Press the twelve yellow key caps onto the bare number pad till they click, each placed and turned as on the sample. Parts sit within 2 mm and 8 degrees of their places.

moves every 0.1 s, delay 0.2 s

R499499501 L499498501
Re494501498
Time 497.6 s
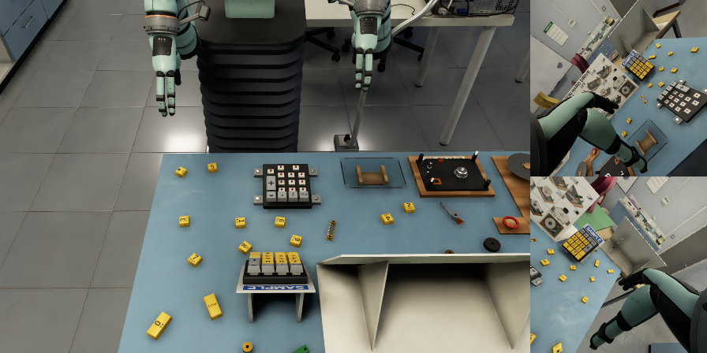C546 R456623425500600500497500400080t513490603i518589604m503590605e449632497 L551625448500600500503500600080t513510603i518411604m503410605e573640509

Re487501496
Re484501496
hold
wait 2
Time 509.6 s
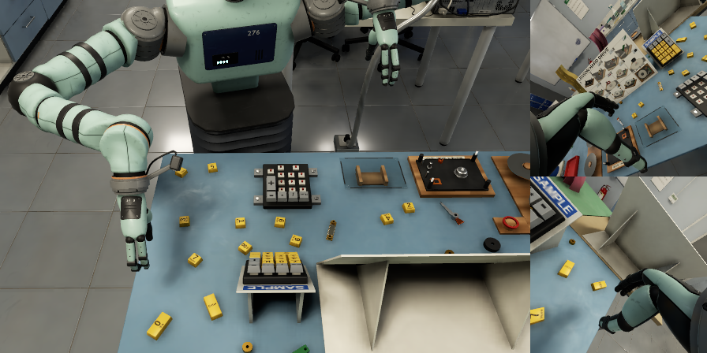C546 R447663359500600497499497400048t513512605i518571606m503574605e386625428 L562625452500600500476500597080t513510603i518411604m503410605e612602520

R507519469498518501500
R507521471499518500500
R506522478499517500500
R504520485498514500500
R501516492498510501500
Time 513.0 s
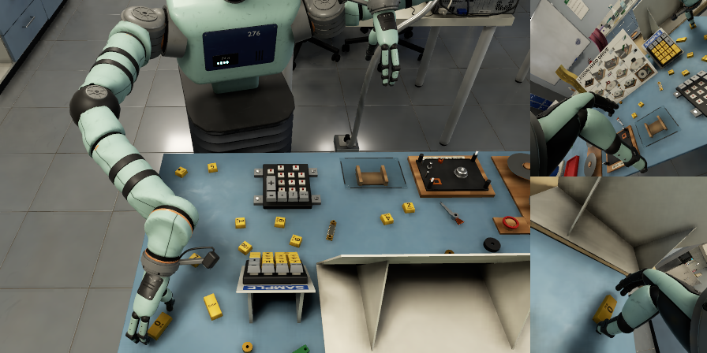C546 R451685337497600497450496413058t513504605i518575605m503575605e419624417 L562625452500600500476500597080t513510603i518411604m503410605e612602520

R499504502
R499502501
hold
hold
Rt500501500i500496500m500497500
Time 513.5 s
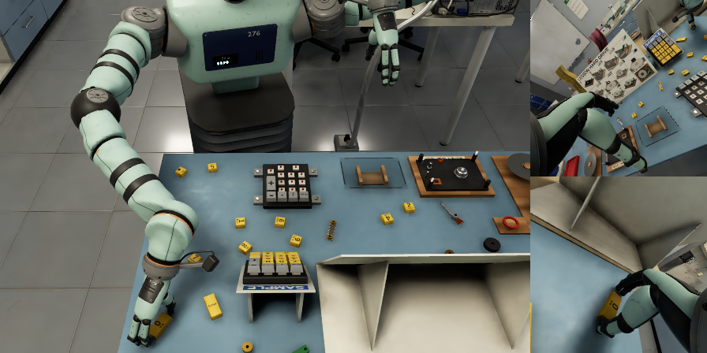C546 R451688337498600497450496413058t513504605i518575605m503575605e419625417 L562625452500600500476500597080t513510603i518411604m503410605e612602520

Rt500503500i500494500m500495500
Rm500495500
Rt500503500i500495500m500495500
Rt500504500i500495500m500495500
Ri500495500m500495500
Rt500504500i500495500m500495500
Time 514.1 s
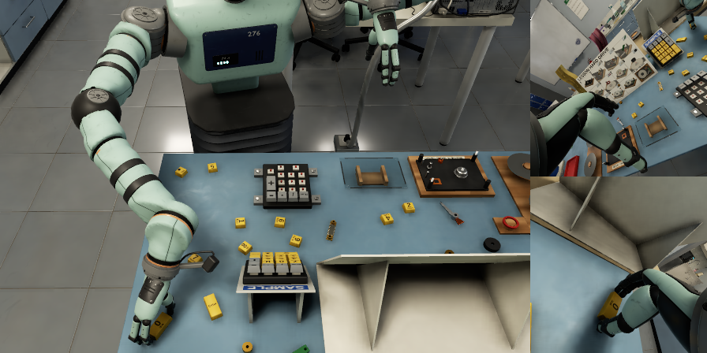C546 R451688337498600497450496413050t513506605i518569605m504569605e419625417 L562625452500600500476500597080t513510603i518411604m503410605e612602520

Rt500504500i500495500m500495500
Rt500499500i500501500m500497500
Rt500504500i500499500m500499500
Rt500509499i500496499m500499499
Rt500513499i500493499m500498499
Rt500511499m500497499
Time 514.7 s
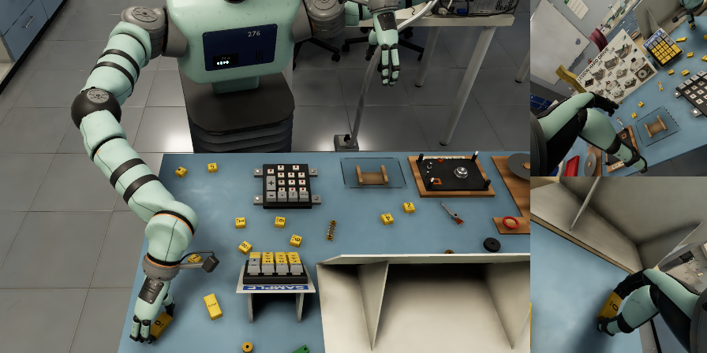C546 R451688337498600497450496413044t513507605i518564605m504564606e419625417 L562625452500600500476500597080t513510603i518411604m503410605e612602520

R499494502t500512499i500492499m500494499
R500488502499499500500
R501480504499496500500
R503475508500491500500t501512499
R510473519501485500500
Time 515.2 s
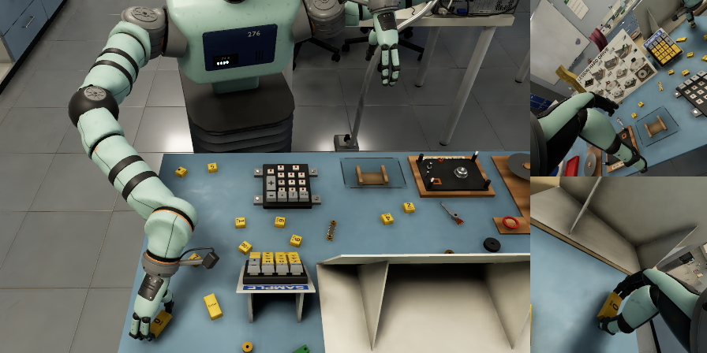C546 R451685337498600496451496413042t513509605i518563605m503564605e418624417 L562625452500600500476500597080t513510603i518411604m503410605e612602520

R518476530501481500500
R523483537500478500500e480483506
R526491542500476500500e482488506
R527496544501475499500
R528499545502475499500
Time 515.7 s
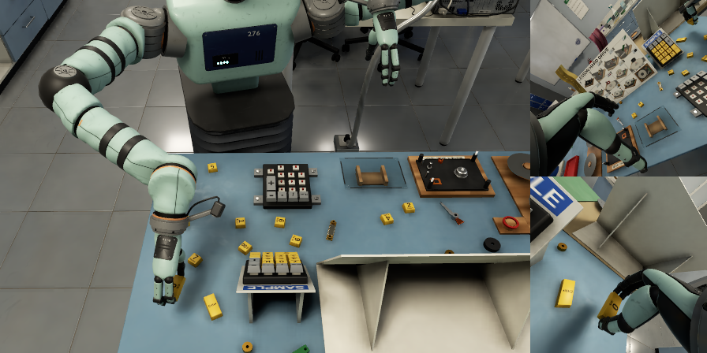C546 R461674351499600495483495402042t513509605i518563605m503564605e407615420 L562625452500600500476500597080t513510603i518411604m503410605e612602520

R527499544501475500500
R528499544501474500500
R528499544501474500500
R528499545501474499500
R528499545501474499500
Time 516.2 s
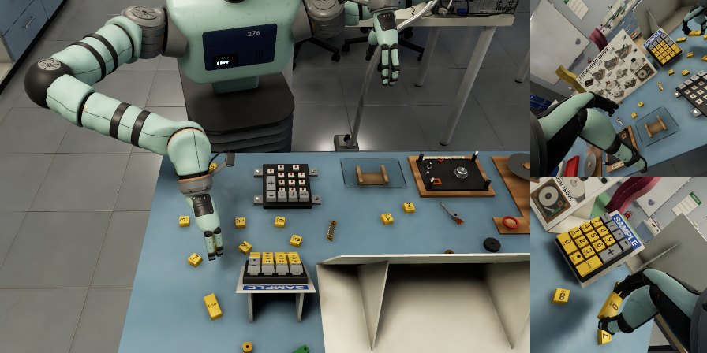C546 R477673375501600495531495405042t513509605i518563605m503564605e400613422 L562625452500600500476500597080t513510603i518411604m503410605e612602520

R527500544501475500500e506499498
R528499544501475500500
R528499545501474500500
R528500545501474500500
R528499544501474499500
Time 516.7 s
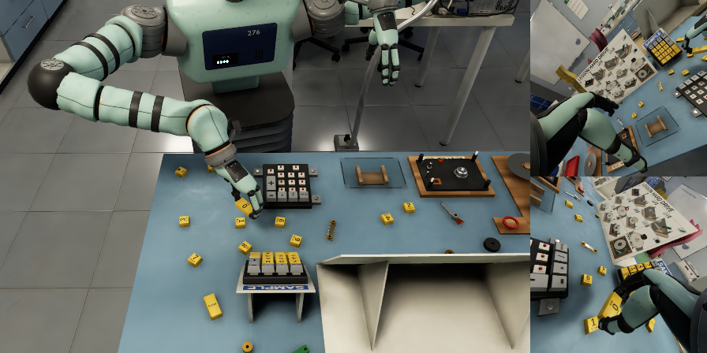C546 R493673399502600496572496431042t513509605i518563605m503564605e401613422 L562625452500600500476500597080t513510603i518411604m503410605e612602520

R528499544501474499500
R528499545501475500500
R528500544501476500500
R527502543501478499500
R523506538501482499500
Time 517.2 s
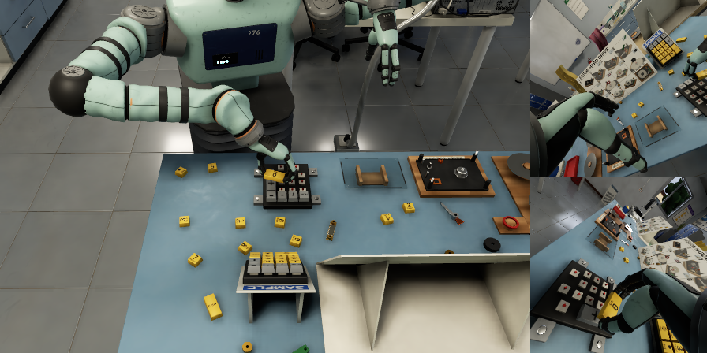C546 R509673422503600498596496473042t513509605i518563605m503564605e412615419 L562625452500600500476500597080t513510603i518411604m503410605e612602520

R518510530501486500500
R511511519500491500500
R504509509500496499500
R500505504
hold
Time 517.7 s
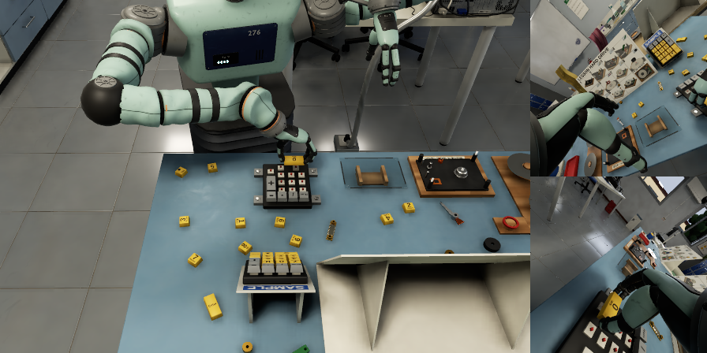C546 R519678438504600500600496499042t513509605i518563605m503564605e425619417 L562625452500600500476500597080t513510603i518411604m503410605e612602520

R499499501500499500500
hold
hold
hold
hold
hold
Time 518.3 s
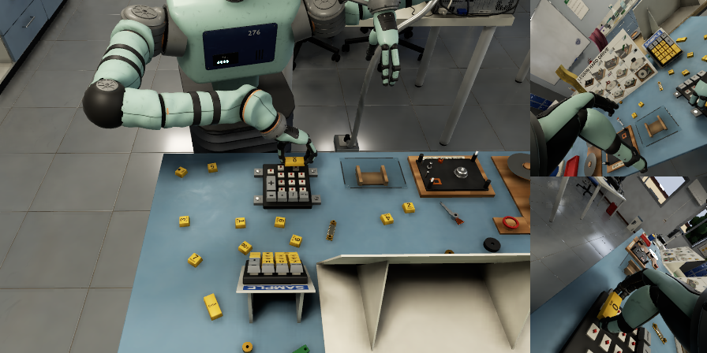C546 R520679438504600500600496501042t513509605i518563605m503564605e426621417 L562625452500600500476500597080t513510603i518411604m503410605e612602520

R501499500500501500500
R502500500
R501502500
R500503501
R499501501
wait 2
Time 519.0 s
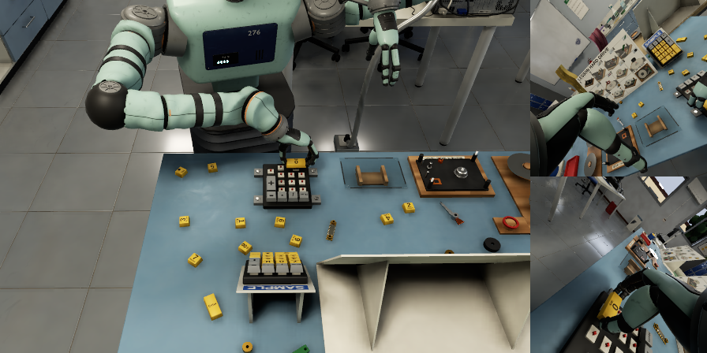C546 R521681438504600500600496500042t513509605i518563605m503564605e427622417 L562625452500600500476500597080t513510603i518411604m503410605e612602520

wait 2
R499500501
R498502501
R498503501
R499503501
R499503501
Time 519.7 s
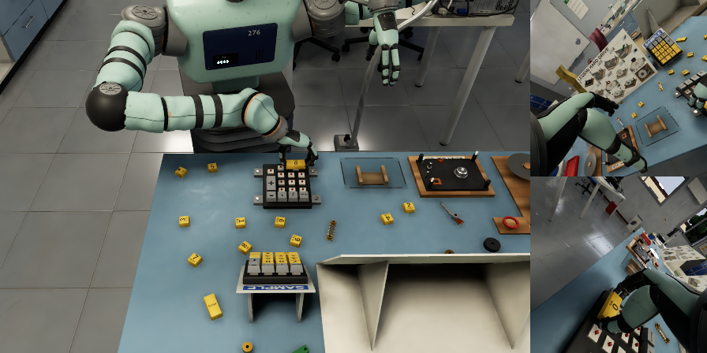C546 R520682438504600500600496500042t513509605i518563605m503564605e427622417 L562625452500600500476500597080t513510603i518411604m503410605e612602520

hold
R499501500
hold
R498500501
hold
Rt501509499i499494499m500496499
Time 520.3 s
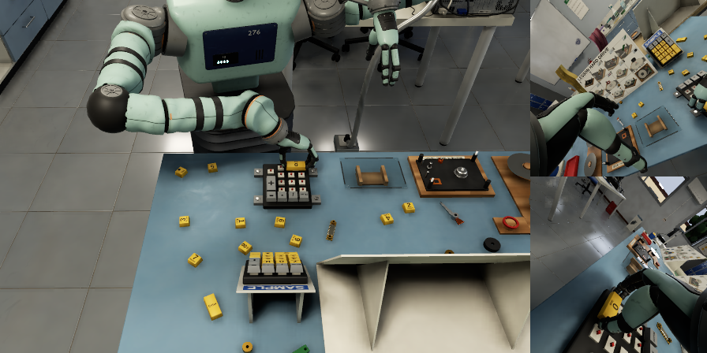C546 R521683438504600500600496500042t513509605i518563605m503564605e427624417 L562625452500600500476500597080t513510603i518411604m503410605e612602520

R498499501t500503500i500498500m500499500
R498498501t500499500i500501500m500501500
R499497501t500498500m500501500
R499497501t500498500i500501500m500502500
R499496501t500497500i500502500m500502500
R499494501t500495500i500508500m500507500
R499491501i500509500m500508500
R498489501t500499500i500507500
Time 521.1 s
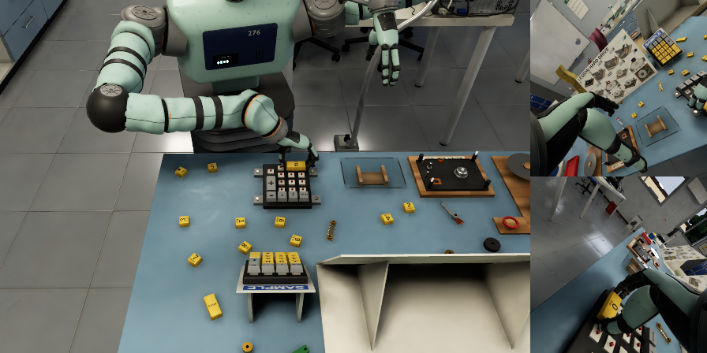C546 R521682438504600500600496500047t513507605i518566605m503567606e427623417 L562625452500600500476500597080t513510603i518411604m503410605e612602520

R498492501
hold
R499498500
hold
R498497501t500503500i500498500m500497500
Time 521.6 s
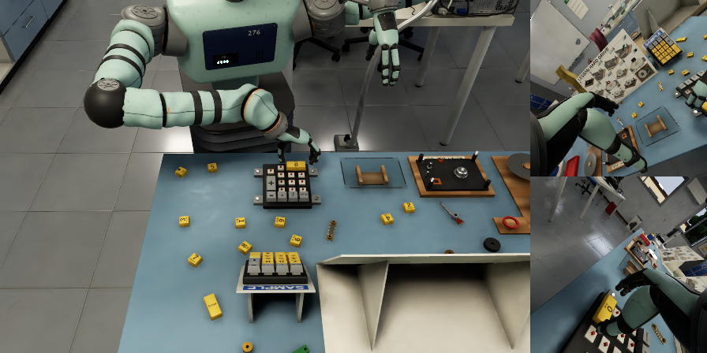C546 R520679438504600500600496500058t513504605i518574605m503574606e426620417 L562625452500600500476500597080t513510603i518411604m503410605e612602520

R491491502500498500500t500509500i500492500m500492500
R483485502500497500500t500512500i500488500m500488500
R471486502500496500500t500501500i500499500m500498500
R460490502500495500500t500505499i500497499m500498499
R454494503500495500500t499500500i500497500m500497500
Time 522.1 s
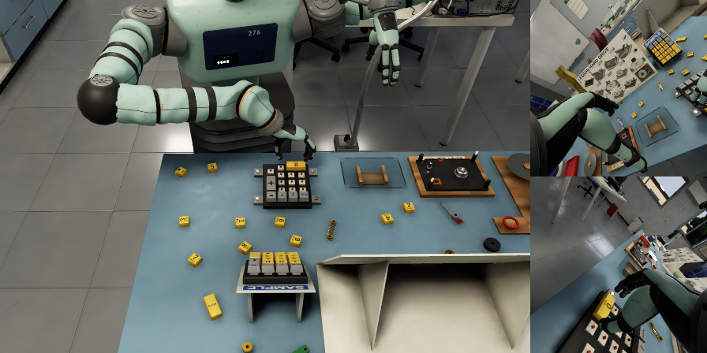C546 R517676438504600500600496502044t513511605i518568606m503568606e423618417 L562625452500600500476500597080t513510603i518411604m503410605e612602520

R451497503500495500500t500504500m500495500
R450499503501495500500t499500500i499500500m500499500
R451499503501495501500t500506499i500497499m500499499
R451502503500495501500t500502500i500498500m500499500
R452505503500495501500i500498500m500498500
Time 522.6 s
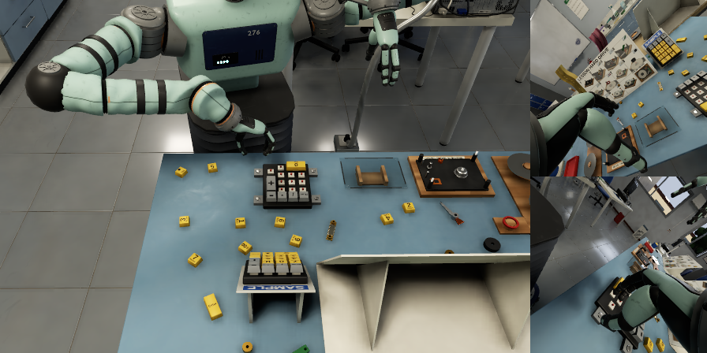C546 R492673440505600500599495511036t513514605i518563605m503563606e397614423 L562625452500600500476500597080t513510603i518411604m503410605e612602520

R460510503501495501500t501505500i500496500m500497500
R470515503501496501500t500501500i500499500m500499500
R482515501500497501500i500501500e488503509
R493511501t500498500i500502500e498502501
R498506501
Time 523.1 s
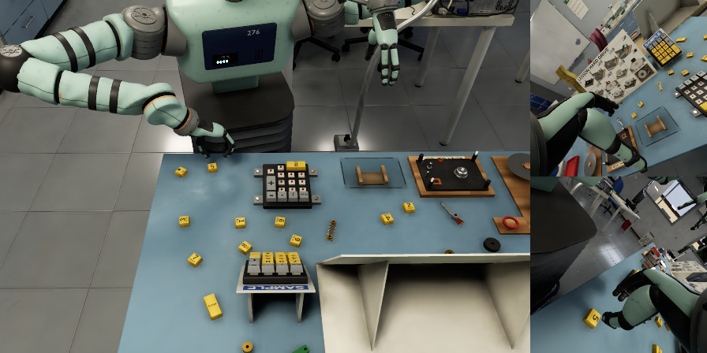C546 R469678441505600501598495520029t513519604i518560605m503561605e375614437 L562625452500600500476500597080t513510603i518411604m503410605e612602520

hold
hold
hold
hold
R500503501
R499508501500499500500
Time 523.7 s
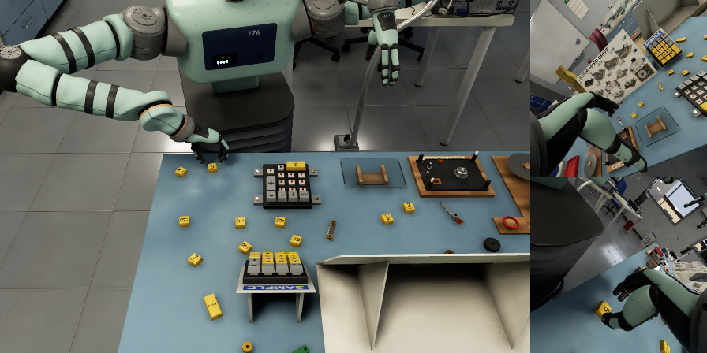C546 R467681441504600500598496521032t513517604i518562605m503561605e375615438 L562625452500600500476500597080t513510603i518411604m503410605e612602520

R499507501
R500505502
R500505502
R499506501
R499505501
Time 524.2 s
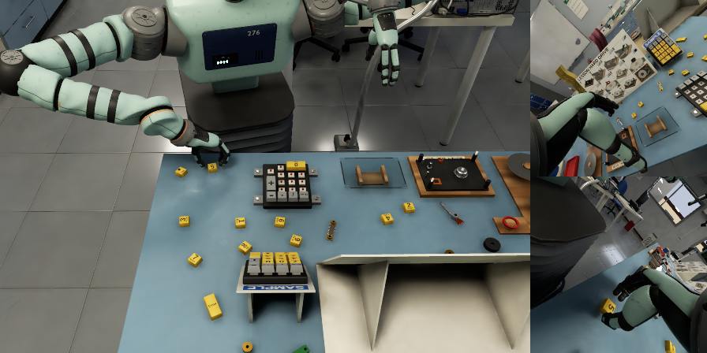C546 R467685441504600501597496522032t513517604i518562605m503561605e375617437 L562625452500600500476500597080t513510603i518411604m503410605e612602520

R500503501
hold
hold
hold
Rt500505500i500496500m500495500
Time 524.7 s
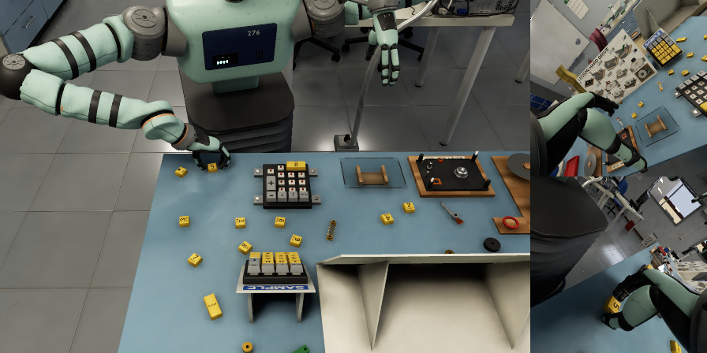C546 R467688442504600501597496522032t513517604i518562605m503561605e375618437 L562625452500600500476500597080t513510603i518411604m503410605e612602520

hold
Ri500496500m500495500
Rt500504500i500496500m500495500
Rt500503500i500496500m500495500
Rt500503500i500496500m500495500
Rt500499500i500496500m500499500
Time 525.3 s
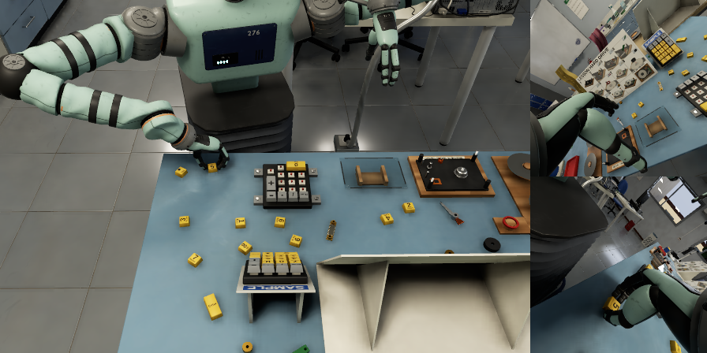C546 R467688442504600501597496522021t513522604i518557605m503555605e375618437 L562625452500600500476500597080t513510603i518411604m503410605e612602520

Ri500496500
Rt500504499i500499500m500498499
Rt500509498i500498499m500496499
Rt501513497i500496498m500495498
Ri500495498
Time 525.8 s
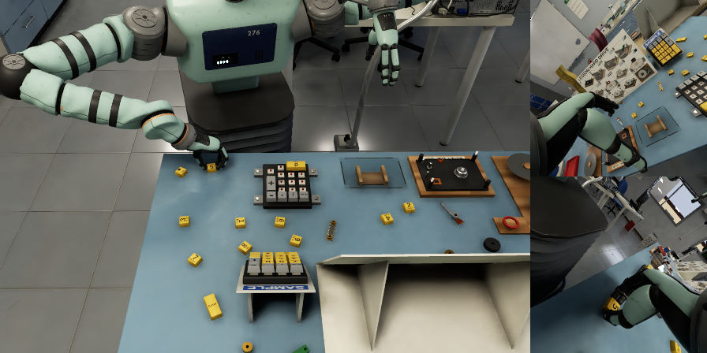C546 R467688442504600501597496522019t513522604i518553605m503553605e375618437 L562625452500600500476500597080t513510603i518411604m503410605e612602520

R499497501i500494498
R499492501
R502485500500501500500
R505478500501502500500
R513474497500503500500
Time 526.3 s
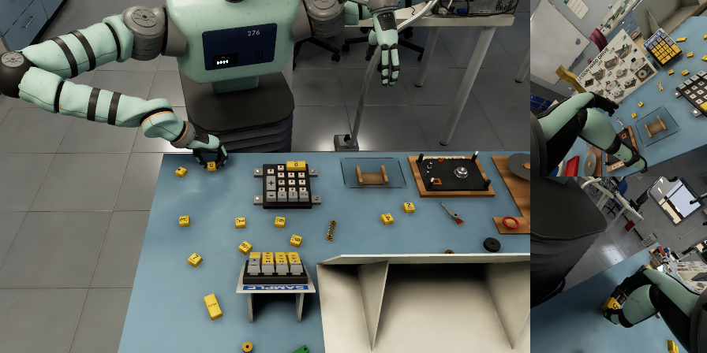C546 R467685441504600501597496522017t513524604i518553605m503552605e375618437 L562625452500600500476500597080t513510603i518411604m503410605e612602520

R525475493500505500500
R537480490500505500500
R544488488500505500500
R547494487500505499500e544500475
R548497486499505499500
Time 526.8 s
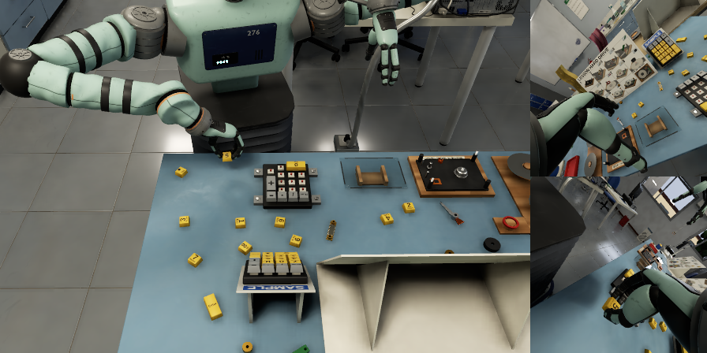C546 R480674437503600501599497514017t513524604i518553605m503552605e383613431 L562625452500600500476500597080t513510603i518411604m503410605e612602520

R547499487499505499500
R547500487499505499500
R543504487499505499500
R536509489499505499500
R525511493499504499500
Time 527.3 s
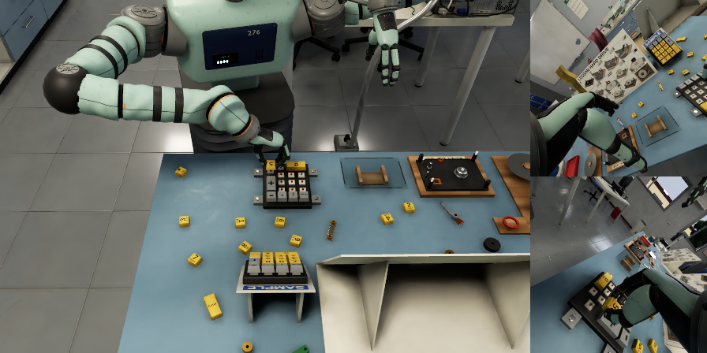C546 R507674429503600501600497505017t513524604i518553605m503552605e409614419 L562625452500600500476500597080t513510603i518411604m503410605e612602520

R513510497499503499500
R504508499
hold
hold
hold
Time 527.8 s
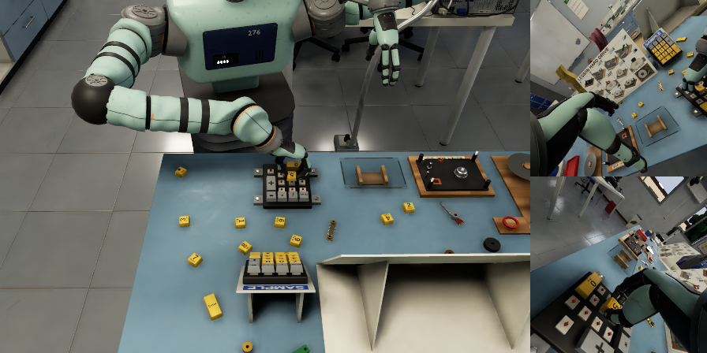C546 R517679426504600500600496500017t513524604i518553605m503552605e421618417 L562625452500600500476500597080t513510603i518411604m503410605e612602520

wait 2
R499501501500497499500
R499504501500494499500
R499504501500496500500
R499503501
R499504501
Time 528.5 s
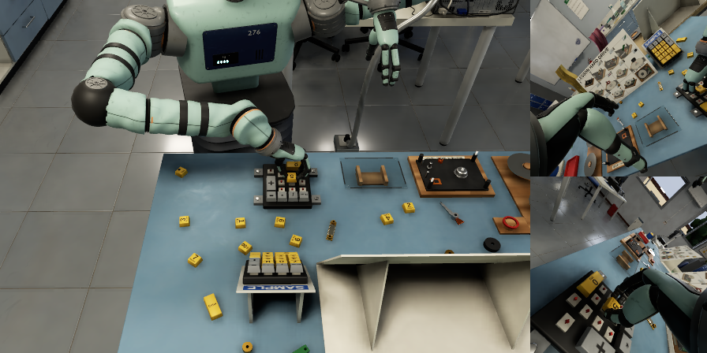C546 R517680426504600500600496505017t513524604i518553605m503552605e421620417 L562625452500600500476500597080t513510603i518411604m503410605e612602520

R499504501
R499503501
hold
R499501501
hold
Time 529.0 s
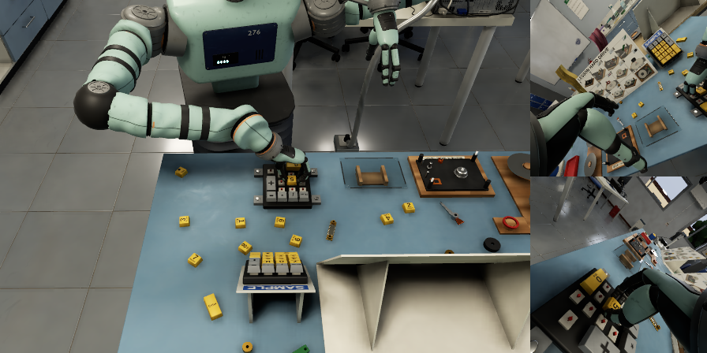C546 R517683426504600500600496506017t513524604i518553605m503553605e421622417 L562625452500600500476500597080t513510603i518411604m503410605e612602520

hold
R498499500t500508498i499496499
R498498500t500503500i500499500m500499500
R499498501t500499500i500501500m500501500
R499497501t500498500m500501500
R498496501t500498500i500502500m500502500
R499495501t500498500i500502500m500502500
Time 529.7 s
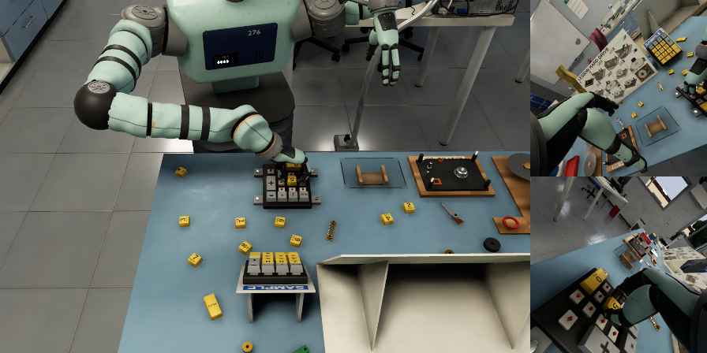C546 R517683426504600500600496505018t513523605i518554605m503553606e421622417 L562625452500600500476500597080t513510603i518411604m503410605e612602520

R499491501t500495500i500506500m500507500
R499487500t500496500i500505500
R497483495500502500500
R495481487500505500500
R493485475500506500500t500499500i500501500
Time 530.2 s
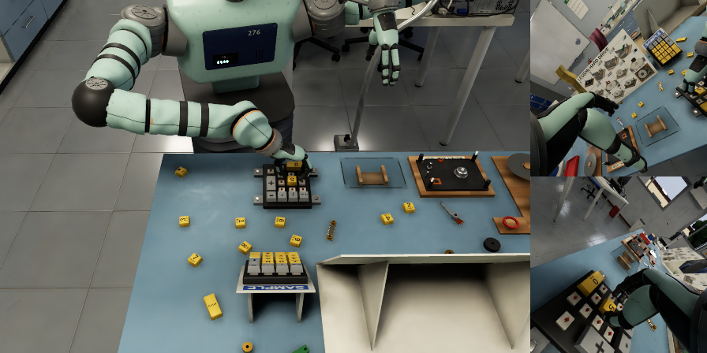C546 R517679426504600500600496505028t513518604i518560605m503559606e421619417 L562625452500600500476500597080t513510603i518411604m503410605e612602520

R491490464500507500500
R489497458500508500500
R489502458500507500500
R490509465499507500500e497508499
R492516474499507500500e500509499
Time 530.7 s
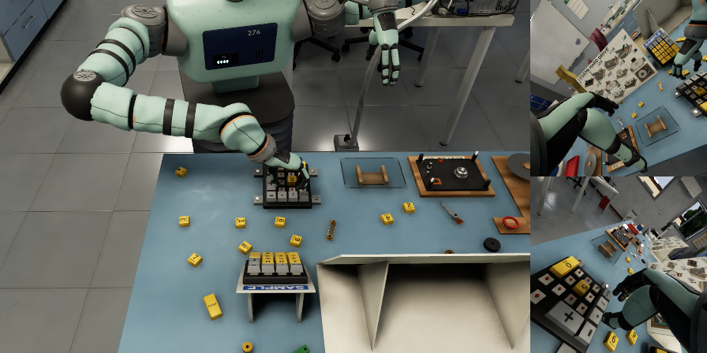C546 R513673410504600500600496493031t513517604i518561605m503561606e416617418 L562625452500600500476500597080t513510603i518411604m503410605e612602520

R496515486
R498510495499502500500
R498505500
hold
hold
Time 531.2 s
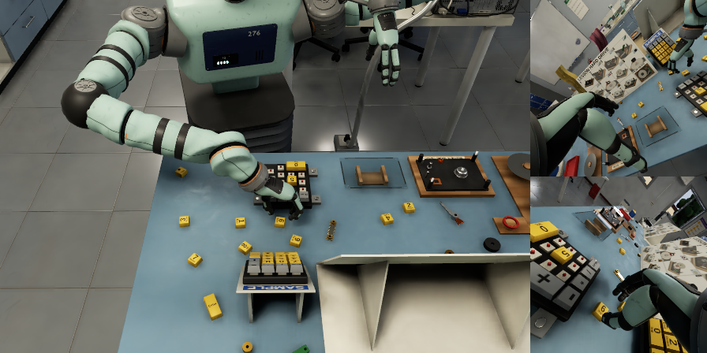C546 R510681397504600500599496484032t513517604i518561605m503561606e416621417 L562625452500600500476500597080t513510603i518411604m503410605e612602520

R500499501
hold
hold
hold
R498503502
R498508503500501499500
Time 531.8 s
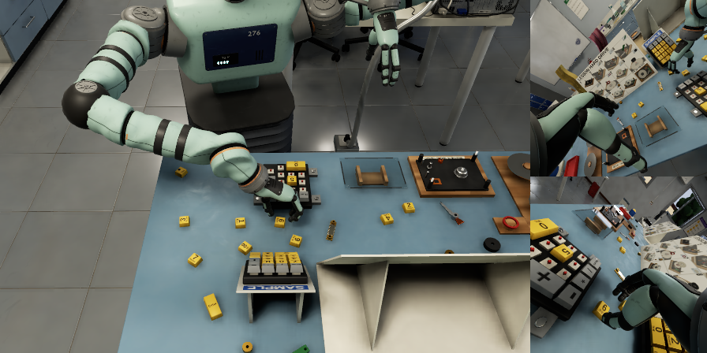C546 R510681397504600499599496484032t513517604i518561605m503561606e416621417 L562625452500600500476500597080t513510603i518411604m503410605e612602520

R498507503
R498505502
R499506502
R499506501
R499504501
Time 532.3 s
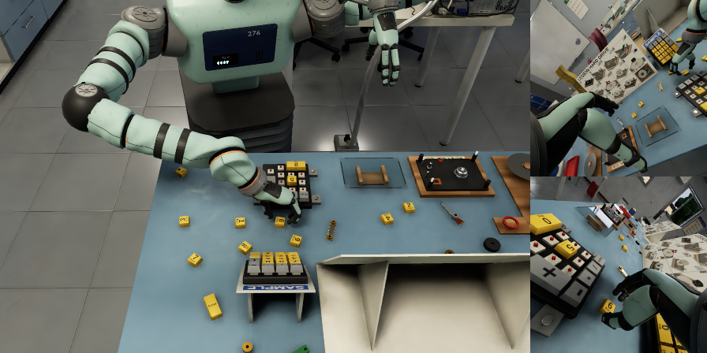C546 R509685398504600499598496483032t513517604i518561605m503561606e415623417 L562625452500600500476500597080t513510603i518411604m503410605e612602520

R499503501
hold
hold
hold
Rt500505500i500496500m500494499
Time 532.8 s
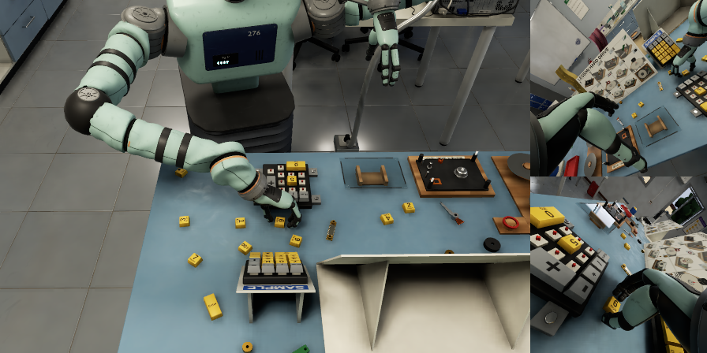C546 R509688398504600499598496483032t513517604i518561605m503561606e415625417 L562625452500600500476500597080t513510603i518411604m503410605e612602520

hold
Rt500505500i500496500
Rt500504500i500496500m500495500
Rt500504500i500496500
Rt500504500i500496500m500496500
Rt500499500i500496500m501501500
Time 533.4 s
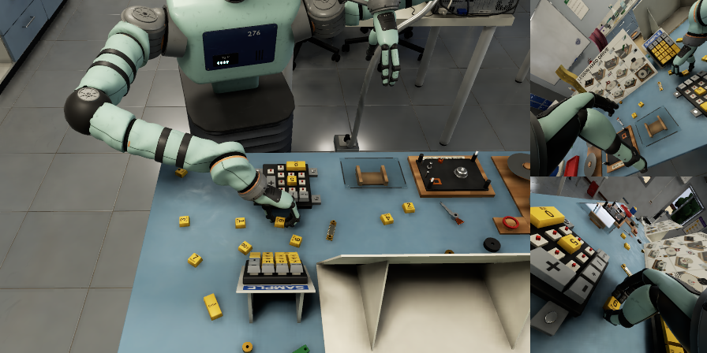C546 R509688398504600499598496483020t513523604i518556605m503555605e415625417 L562625452500600500476500597080t513510603i518411604m503410605e612602520

Rt500503499i499499499m501499499
Rt500507498i499497499m501498499
Rt501512497i499495499m500496499
R499496501i500495499
R499491501i500494498m500496499
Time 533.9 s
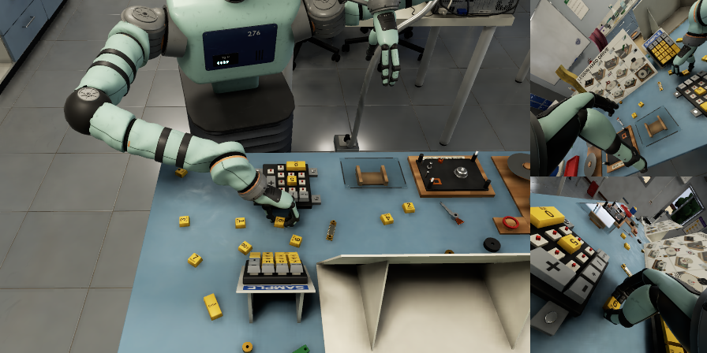C546 R509688398504600499598496483018t513524604i517554605m504554605e415625417 L562625452500600500476500597080t513510603i518411604m503410605e612602520

R500487502500503500500i500493498m500495499
R500485502500508500500t500510497
R499483504500514500500
R499480508500521500500
R499480513500526501500
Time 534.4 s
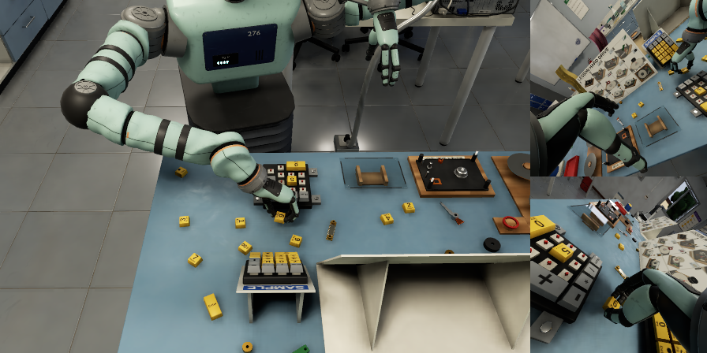C546 R509682398504600499597496475017t513524604i518554605m503553606e415622418 L562625452500600500476500597080t513510603i518411604m503410605e612602520

R500482519500529501500
R501486523500532500500
R501490525500533499500
R501495526500532500500e533483502
R501498526500532501500
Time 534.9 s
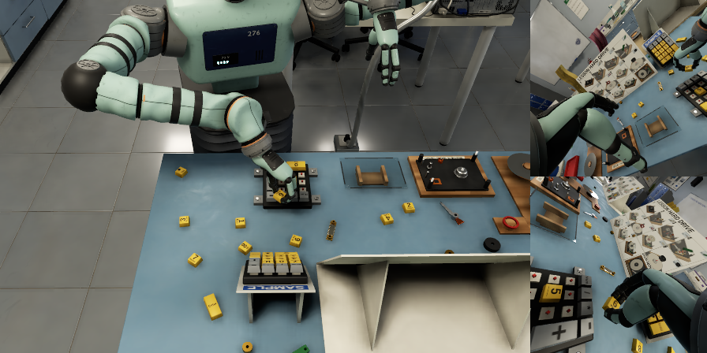C546 R510674407503600497570496429017t513524604i518554605m503553606e419611418 L562625452500600500476500597080t513510603i518411604m503410605e612602520

R501501527500531501500
R500504527501529501500
R500506523500526501500
R499509518500521501500
R499510512500514500500
